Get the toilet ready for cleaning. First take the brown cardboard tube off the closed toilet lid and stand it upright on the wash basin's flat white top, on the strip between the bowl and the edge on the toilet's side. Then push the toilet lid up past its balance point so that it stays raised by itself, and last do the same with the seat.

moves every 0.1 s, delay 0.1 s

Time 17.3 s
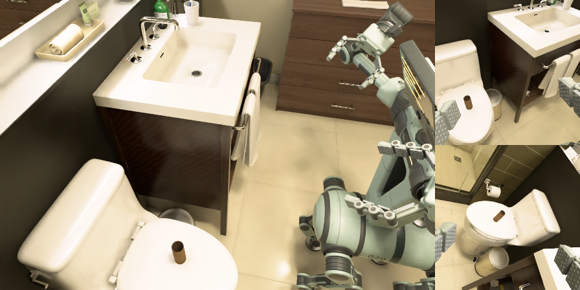C546 R595623438432547444427459554116e641657530 L567605331441547565562475574116e627649254

hold
R500497500 L500497500e500497500
R500491500e500491500 L500491500e500491500
R500483500e500483500 L500483500e501483500
R500477500e497478499 L500477500e508474500
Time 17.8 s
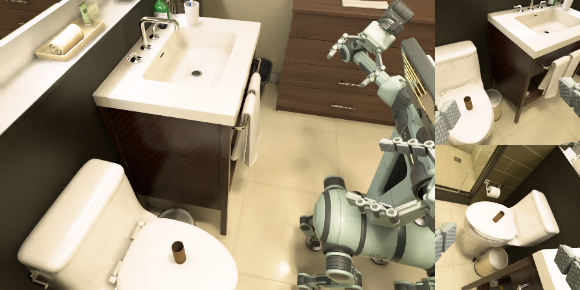C546 R595620438432547444427459555116e641655530 L567602331441547565562475574116e628647254

R500475500e496476499 L500475500e512470500
R500477500e499477500 L500476500e505475500
R500479500e500479500 L500479500e498480500
R500480500e500480500 L500480500e498481500
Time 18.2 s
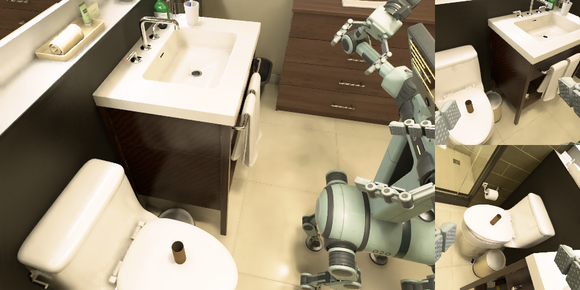C546 R595609438432547444427459555116e640645529 L567592331441547565562475574116e631635254

R500482500e502481501 L500481500e495484500
R500488500e505486502 L500487500e486493500
hold
hold
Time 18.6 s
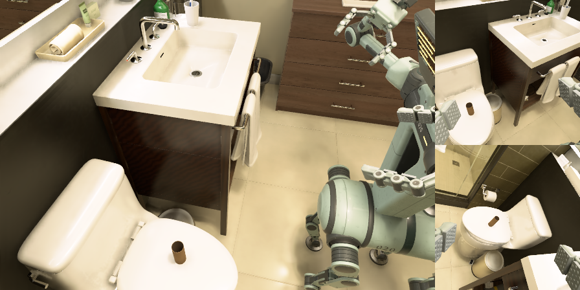C546 R595602438432547444427459554116e641637530 L567585331441547565562475574116e628629254

hold
hold
hold
hold
L499501502500501500500
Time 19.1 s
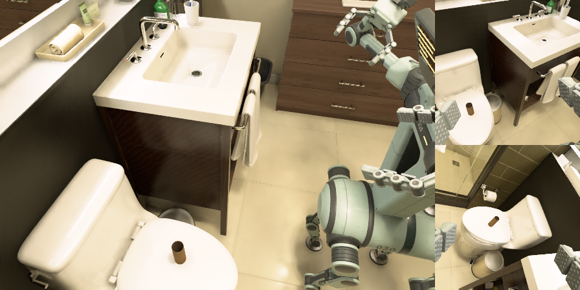C546 R595603438432547444427459555116e641637530 L567585331441547565562475574116e627629254

L496502506501503500500
L493504510503506499500e495503500
L490505514504508499500e494505500
L488505519505510500500e490505501
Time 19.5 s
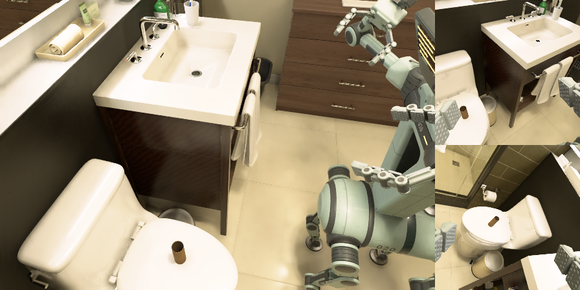C546 R595603438432547444427459554116e641637530 L565586334446546570567473569116e626630254

L485507524507512499500e488507501
L483508527510513499500e485508501
L480508529512514499500e483511503
L478509531514514499500e481512504
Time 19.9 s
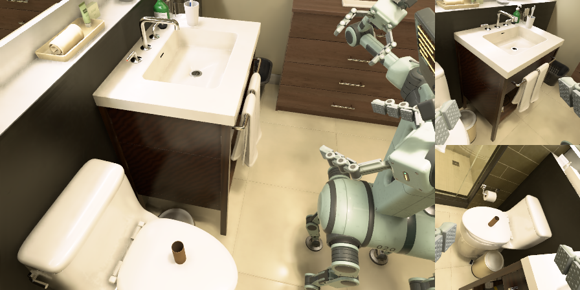C546 R595603438432547444427459555116e641637530 L558590345461537584578464552116e621632255

L474511532516512498500e481513504
L471513533518510498500e481512505
L467516533519507497500
R500500500 L463521533519504495500e478516507
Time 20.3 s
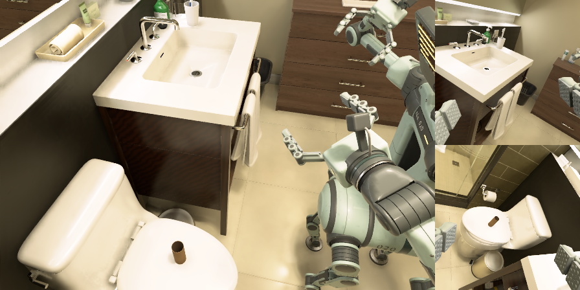C546 R595603438432547444427459555116e641637530 L546595360478515596584452527116e611638257

L458529532519500493500e484509506
L455536531518496492500e484511507
L453549531514492490500e482515509
L453562530510489488500e480517512
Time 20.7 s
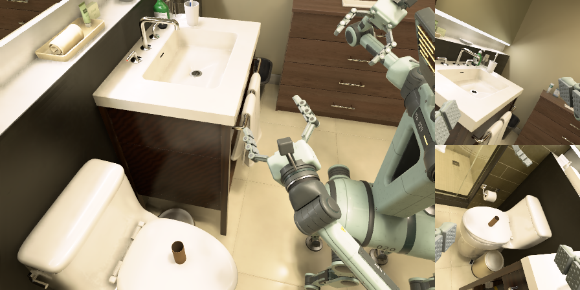C546 R595603438432547444427459555116e641637530 L528610374478491597577437512116e601645261

L455574529506486486500e481518513
L458584526500483486500e482515513
L460590519494481488500e483513513
L460592508488479491500
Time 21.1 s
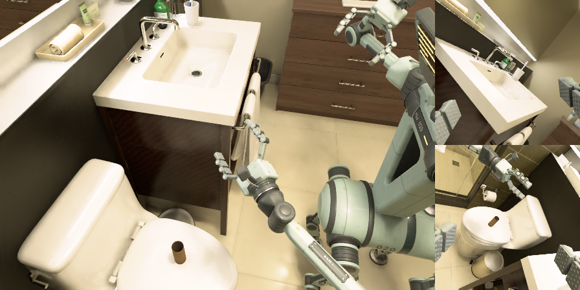C546 R595603438432547444427459555116e641637530 L509643387456492589560423523116e592653267

L463591498482478493500e483503513
L469589489477478494500e483497512
L478587482474481494500e483496513
L485582477473484495500e484497513
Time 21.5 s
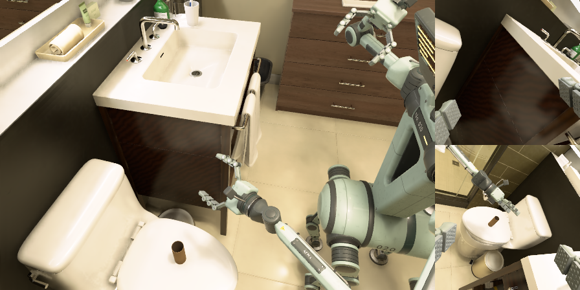C546 R595603438432547444427459555116e641637530 L494683386431520569539430560116e585657274

L492576473472486496500e485496512
L498568469472488496500
L502558468473491495500
L504549468475493495500
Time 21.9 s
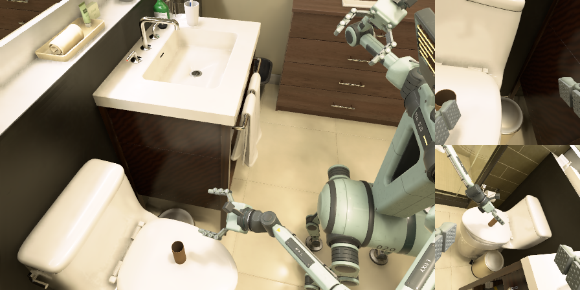C546 R595603438432547444427459555116e641637530 L490712375422544544524456587116e579657279

L505540469478494496500e490495509
L507531473481495497500
L505523477484496498500
L504517482488497498500
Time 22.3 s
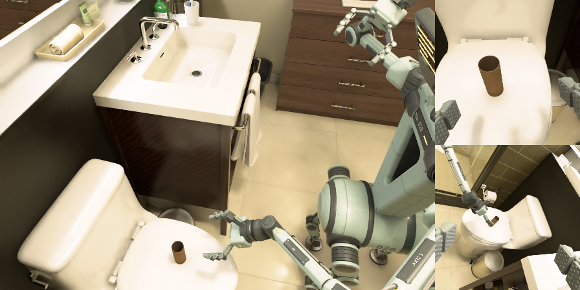C546 R595603438432547444427459555116e641637530 L493732360422560516513490599116e575656283

L503510488492498498500
L502505494e497496502
L501502499499500499500
hold
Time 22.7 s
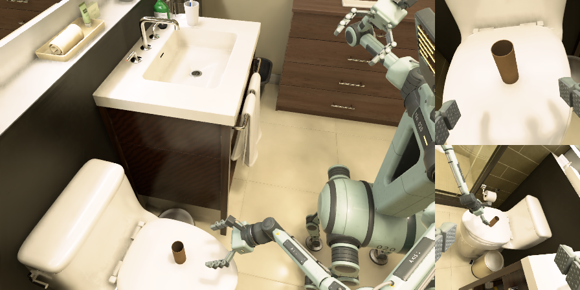C546 R595603438432547444427459555116e641637530 L494736356423563509511500599116e574655284

hold
L489506501500500500495
L477513502500500501487
L469519503
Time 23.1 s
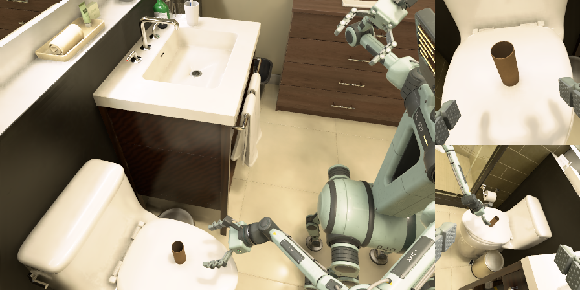C546 R595603438432547444427459555116e641637530 L490738356423563508511500599116e573655286

L467520503500500500478
L467520503
L469520503500500500483
L472520503
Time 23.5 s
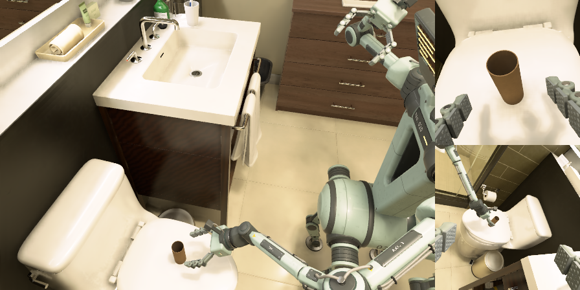C546 R595603438432547444427459555116e641637530 L478746357423563508511500599094e567661295

L474519503500500501485
L478517502
L483514501
L491508501
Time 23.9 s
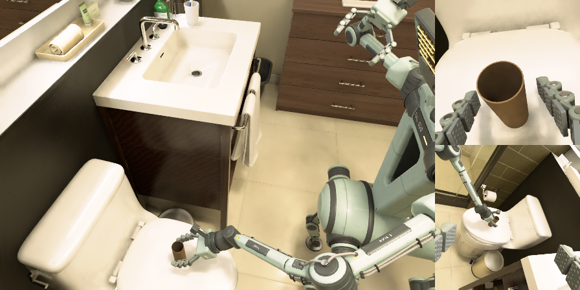C546 R595603438432547444427459555116e641637530 L465755359422562508511500599074e563667306

hold
hold
L500500499500500500464
hold
L500500500
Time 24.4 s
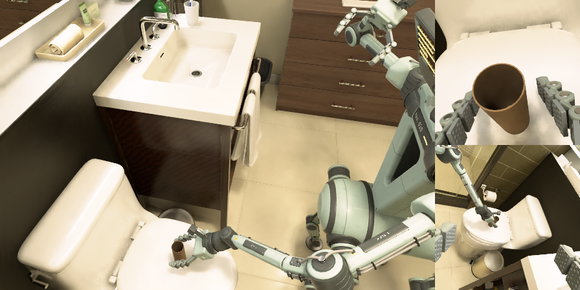C546 R595603438432547444427459554116e641637530 L464757359422562508511500599074e563668308

hold
hold
hold
hold
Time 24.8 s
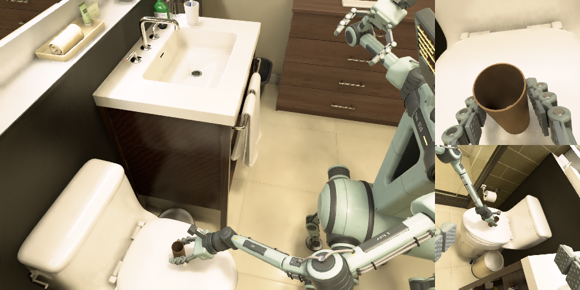C546 R595603438432547444427459555116e641637530 L464757359422562508511500599042e563668308

hold
hold
hold
L500486502
L500471506500501500500
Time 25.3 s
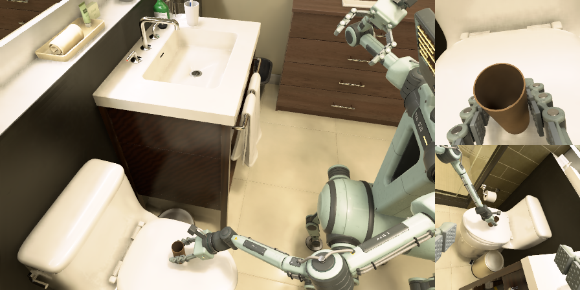C546 R595603438432547444427459554116e641637530 L464756359422562508511500599041e563668308

L501458510500502500500
L501452512500502500500e497467488
L501449515500503500500e495465493
L501449517500503499500e497467494
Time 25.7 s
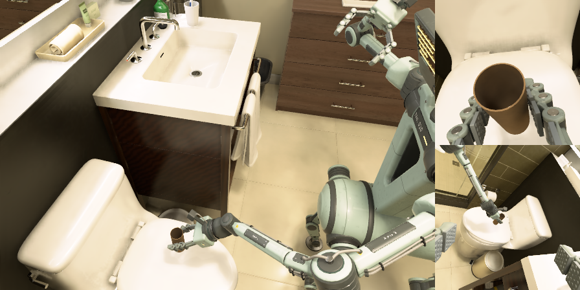C546 R595603438432547444427459554116e641637530 L464737363422562510514500599041e562657304

L502449519500503499500e497471497
L502450521500503500500e499472497
L502451524500504500500e497473502
L503452526500504500500e498474504
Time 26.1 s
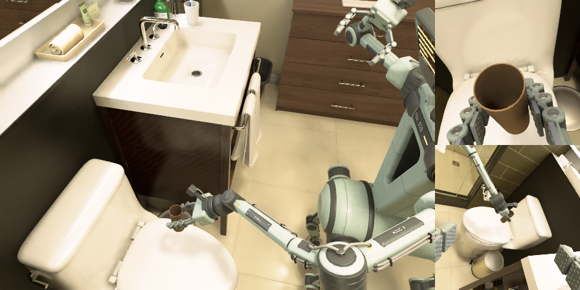C546 R595603438432547444427459554116e641637530 L465714372423562514519500598041e561644302

L503453528500504500500e497475507
L502454528500505500500e497475509
L503455530500505500500
L503455531500505500500
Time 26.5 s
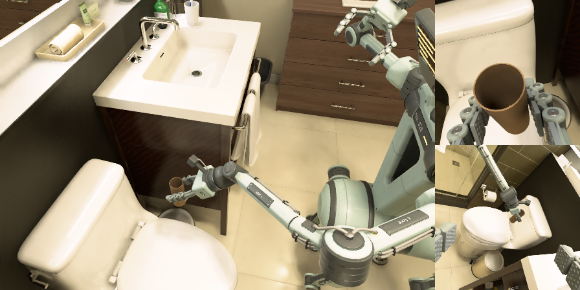C546 R595603438432547444427459554116e641637530 L467696383424562519525500597041e559633305

L503455531500505500500
L503456531500505500500
L504457531501505500500
L504457532501505500500
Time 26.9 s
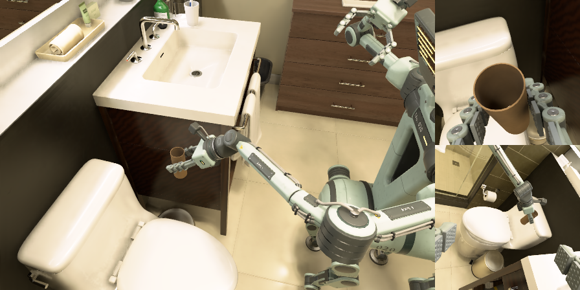C546 R595603438432547444427459554116e641637530 L469674399426562526533500594041e558623311

L503456532500505500500
L503457533500505500500e499479522
L504460535500505500500
L505462538500505501500
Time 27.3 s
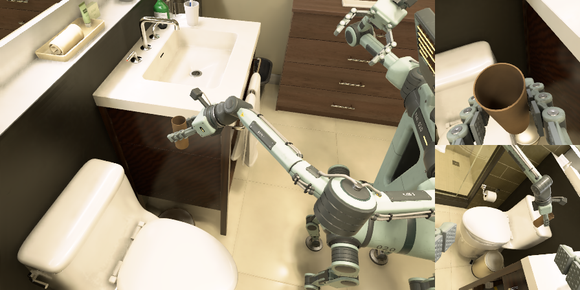C546 R595603438432547444427459555116e641637530 L470655413428562531540500592041e558615319

L505468543500506501500
L505475546500507500500
L506483550501507500500e499494538
L506492552501507501500
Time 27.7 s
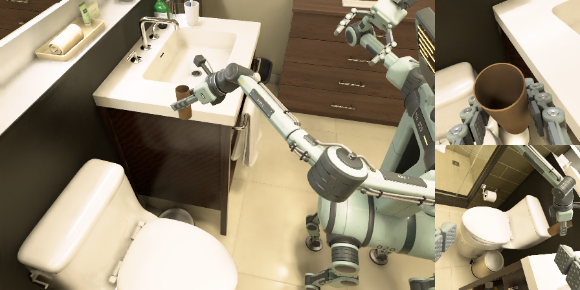C546 R595603438432547444427459555116e641637530 L473641433432563538549500587041e557610334

L506500553500507501500
L506507552500507500500
L506510548500506501500
L505511541501505501500
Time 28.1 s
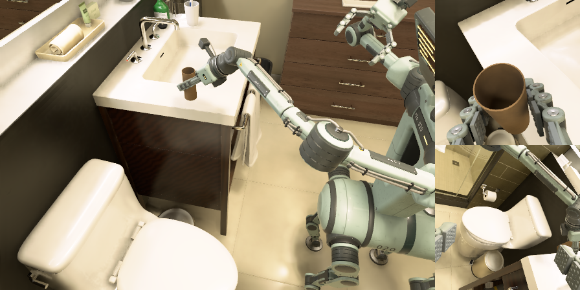C546 R595603438432547444427459555116e641637530 L476642456437563545558500582041e557612353

L503513531501504501500e503509527
L502516522500503501500
L501518512
L500519506501501500500
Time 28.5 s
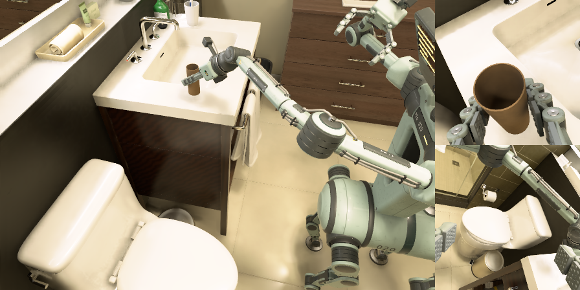C546 R595603438432547444427459555116e641637530 L478648469439562548562501578041e559616366

L500512502
L500504500
hold
hold
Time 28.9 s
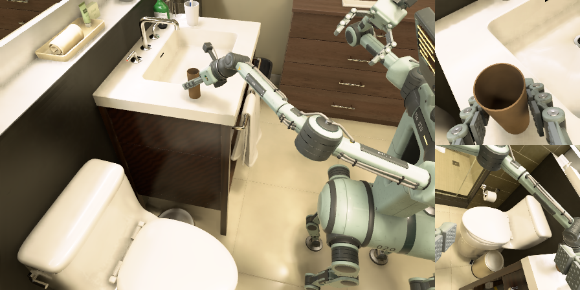C546 R595603438432547444427459554116e641637530 L478652470439562549563500578041e558619366

hold
L500502500
L500504500
L500506500
L500506500
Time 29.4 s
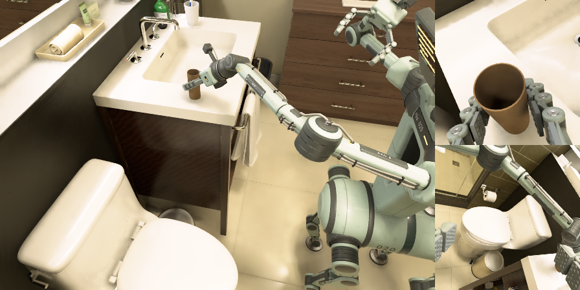C546 R595603438432547444427459554116e641637530 L478653470439562549563500578041e558619366

L500506500
L500506500
L500507500
L500501500
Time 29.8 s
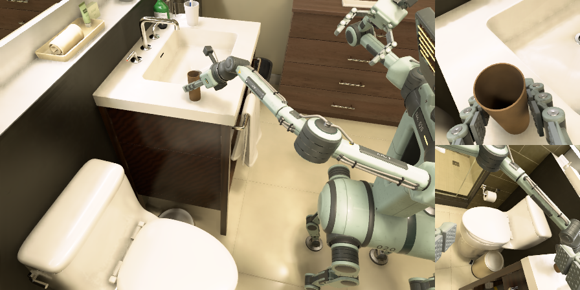C546 R595602438432547444427459554116e641637530 L478655470439562549563500578041e557620366

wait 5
L499501500500500500540
L499501500500500500540
L499501500500500500540
L499501500500500500540
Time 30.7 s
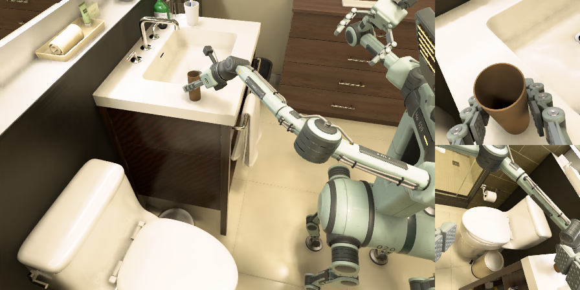C546 R595603438432547444427459554116e641637530 L478655470439562549563500578041e557620366

L499500500500500500540
L500499500500500500534
hold
hold
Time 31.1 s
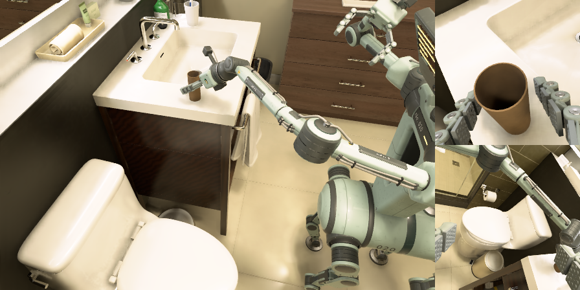C546 R595603438432547444427459554116e641637530 L477655470439562549563500578068e557621366

L501498499
L507491494
L515482488
L523473482
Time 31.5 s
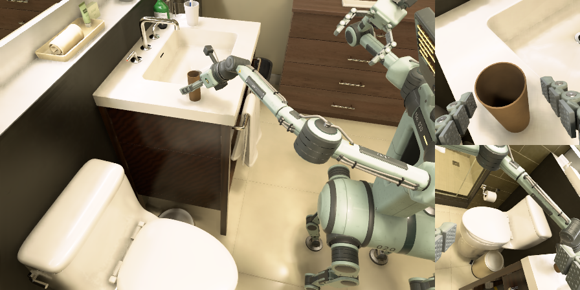C546 R595603438432547444427459554116e641637530 L479654469439562549563500578083e557619364

L528467478
L528467472e503473464
L525471467499499499500
L518483458499497499500
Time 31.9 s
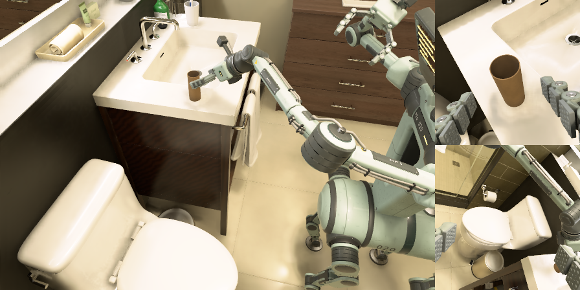C546 R595603438432547444427459554116e641637530 L489642461438561549563500578083e557608349

L511496451500496499460
L506503447500495499460e506496452
L504505447500495499460e508498454
L504504447500495500500e510501455
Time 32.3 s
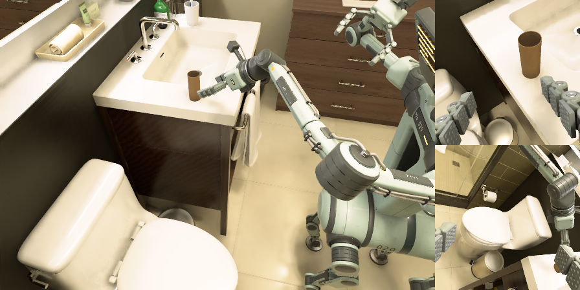C546 R595603438432547444427459554116e641637530 L496637438436562545558500582083e559604329

L503506446499495500500e512503456
L504506446499494499460
L504507447499494499460
L505511448500495499460
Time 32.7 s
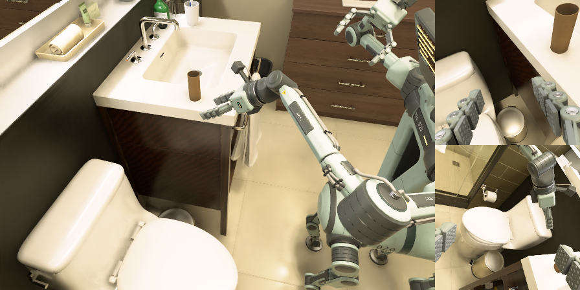C546 R595603438432547444427459554116e641637530 L497639414432561540551500586057e564605309

L506516448500495500460
L507521450499494500471e519513463
L508525454499494499500e520513467
L509530457499494499500
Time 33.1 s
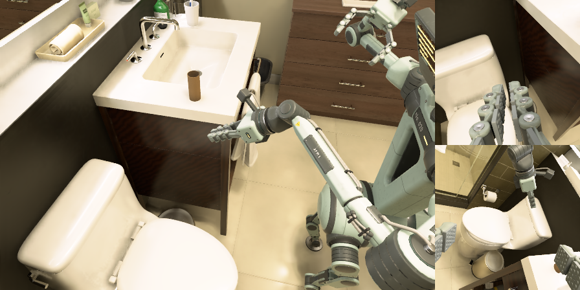C546 R595603438432547444427459554116e641637530 L500644394429561536545500589008e572611290

L510535460500494500500
L511538464500494500500
L512540467500494500500
L512543471499495500500
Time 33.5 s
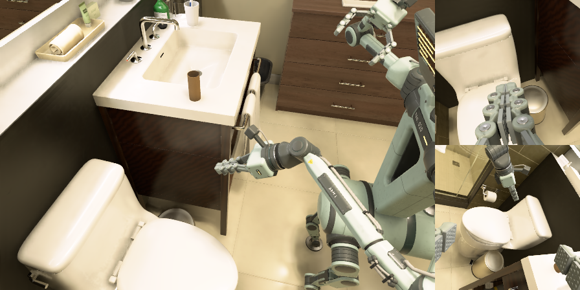C546 R595603438432547444427459554116e641637530 L505660374426561529536500593000e581621277

L512545474499495499500
L513546477500495499500e513516487
L513547479500495500500
L513548481500496500500
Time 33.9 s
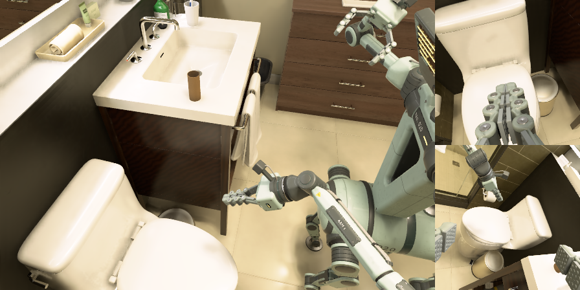C546 R595603438432547444427459554116e641637530 L510679362424561523528500596000e588630270

L513549483500496500500
L513548485500496500500
L514549486500496500500
L514550487500496500500
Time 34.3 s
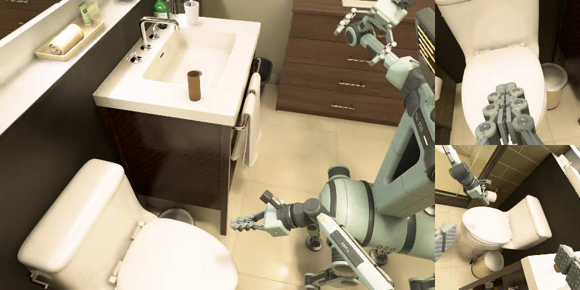C546 R595603438432547444427459554116e641637530 L516701354422560518522500597000e591638267

L513550487500495500500e494514504
L513549487500496500500
L514549487500496499500
L513549487500496499500
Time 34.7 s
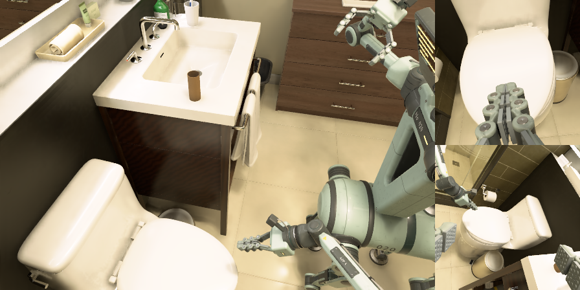C546 R595603438432547444427459554116e641637530 L522723348421560513516500599000e589645268

L512545488500496500500
L510536491
L507525493499498500500e493509507
L504513496e495505505
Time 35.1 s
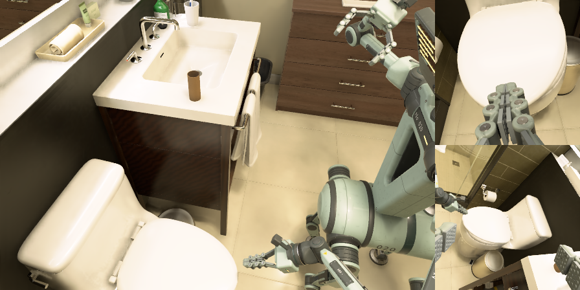C546 R595603438432547444427459554116e641637530 L527743343420560509511500599000e587654271

L501504499e498500501
Le500500500
hold
hold
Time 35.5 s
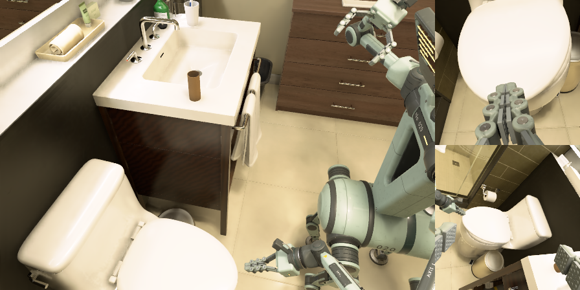C546 R595603438432547444427459555116e641637530 L528746342420560507510500600000e586655273

L502511500
L503523499
L504532499
L503536499
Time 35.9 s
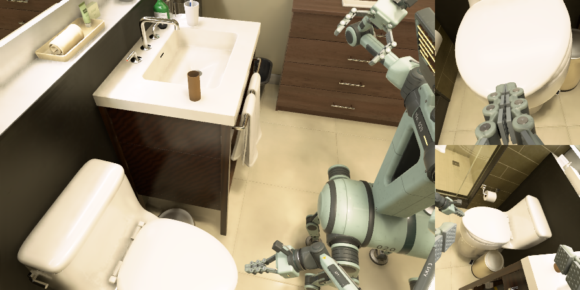C546 R595603438432547444427459555116e641637530 L528750342420560507510500600000e585658274

L502536500
L500534500e492519516
L498532501e492517516
L496531501e493517516
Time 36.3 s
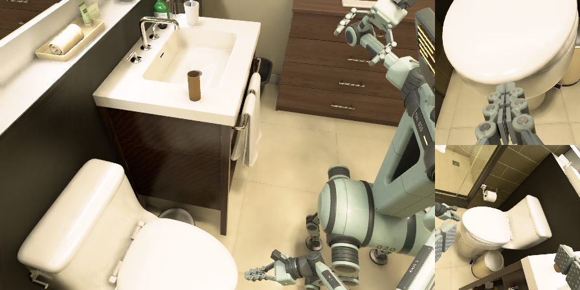C546 R595603438432547444427459554116e641637530 L529767342420560507509500600000e581667281

L491525503
L486519504
L483511505
L485504504
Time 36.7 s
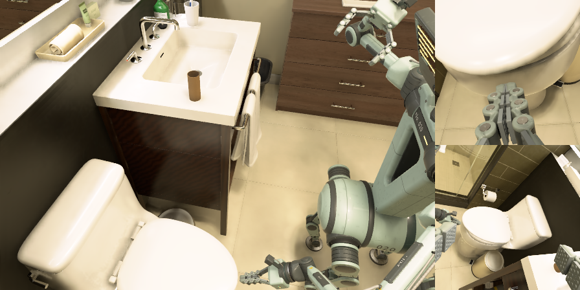C546 R595603438432547444427459555116e641637530 L525779343420560507509500600000e578674288

L490497503
L496491502
L498484500
L497478500
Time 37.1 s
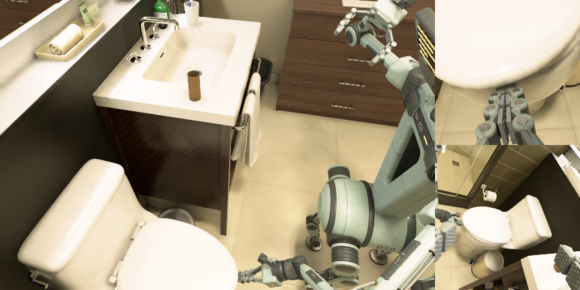C546 R595603438432547444427459555116e641637530 L520778344420560507510501600000e577674289

L495468501
L492458501e500474486
L489451502e501470485
L486447503500500502500e504471485
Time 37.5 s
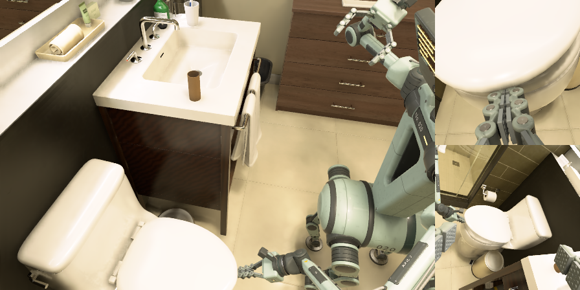C546 R595603438432547444427459554116e641637530 L520768345421561507509500600000e578665284

L482445504501500503500e506474486
L480445505501500505500e506476487
L478446506500501505500e504478491
L475447507500501505500e502479494
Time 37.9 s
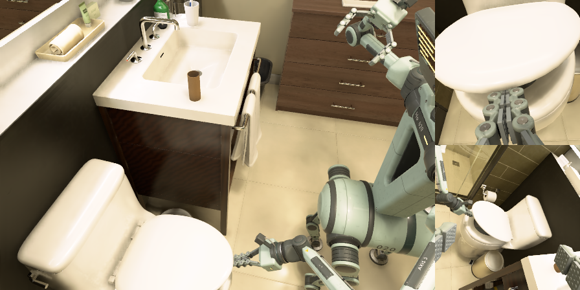C546 R595603438432547444427459554116e641637530 L514742346419558508510500600000e580653277

L472449507501500505500e500481497
L470451508501500505500
L467453509500500505500
L464455510500501506500
